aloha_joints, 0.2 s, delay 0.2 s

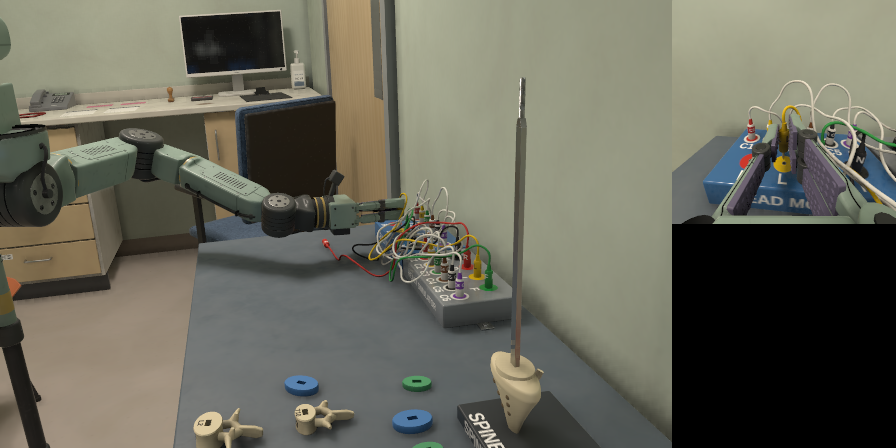R joints -70 91 109 110 18 -47 68, 906 153 851, 99 9 -7, 9 -100 1, 11. Torso joints 571. Base. Camera 608 -1082 1221, 13 94 -30, 99 -16 -6
[-1.221, 1.585, 1.901, 1.919, 0.310, -0.823, 1.187, 0.09, 0.571, 0.000, 0.000, 0.000]

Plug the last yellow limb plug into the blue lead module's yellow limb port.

[-1.220, 1.563, 1.912, 1.910, 0.337, -0.823, 1.183, 0.00, 0.571, 0.000, 0.000, 0.000]
